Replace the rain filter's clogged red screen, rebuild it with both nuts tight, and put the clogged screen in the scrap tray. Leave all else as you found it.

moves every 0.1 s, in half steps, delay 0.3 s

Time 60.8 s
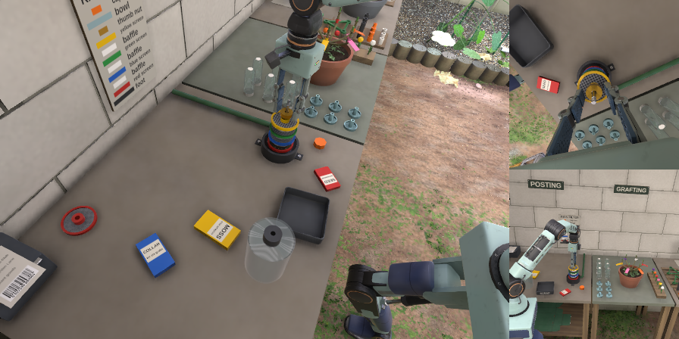C551 R530625405500600500424500565044e595524354

R500500500501608498500e483494485
R500500500501608498500
R500500500500608500500
R500500500500610500500
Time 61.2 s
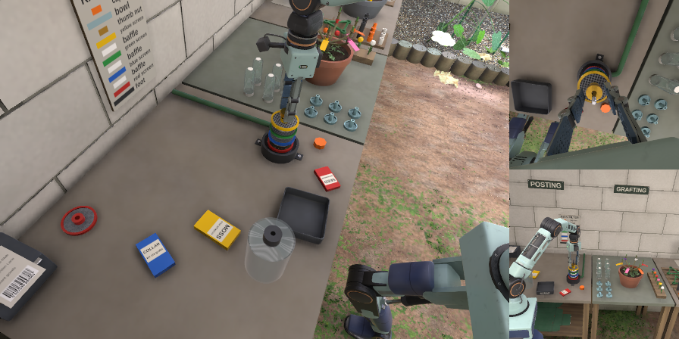C551 R530625405499600500497500600044e591522350

R500500500501612498500
R500500500501610498500
R500502500502610501500
R500500500502608501500
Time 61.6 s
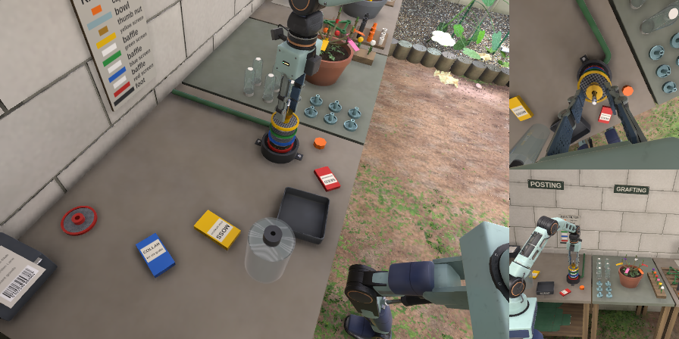C551 R530625405500600500571501571044e587521347

R500500500500608500500
R500500500500610500500e483502487
R500502500501610498500
R502500501501608498500
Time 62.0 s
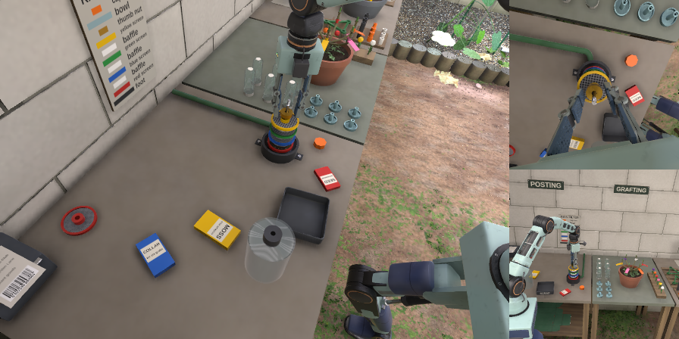C551 R530625405500600500600500495044e582521342

R500500500500608500500
R500500500500610500500
R500502500500610500500
R500502500501604498480
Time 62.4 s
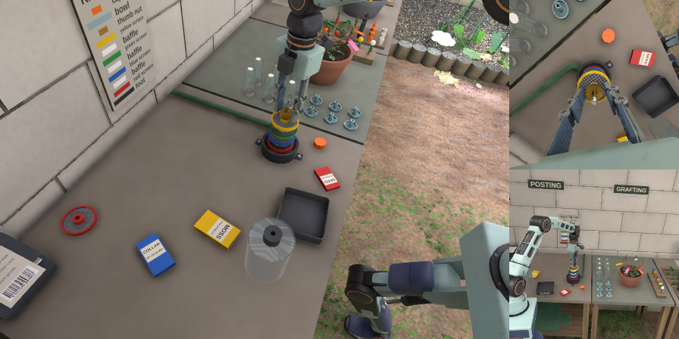C551 R530625405500600500565500424044e577521339

R500500500501566498500
R500500500500518500500
R500500500500458500500
R500500500500412500500
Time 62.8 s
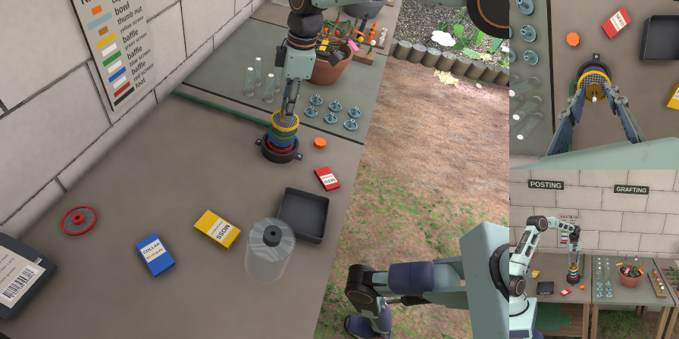C551 R530625405500600500489500401041e572523335

R500500500500394500500
R502500501499390502490
R502500501499390502500e529492522
R500500500500390500500
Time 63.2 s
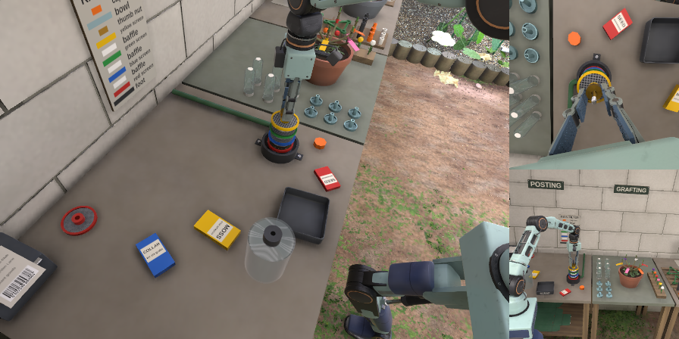C551 R530625404500600500511500401031e573522336

R500500500498390501500
R500500500498388501500
R500500500500390500500
R500500500500388500500
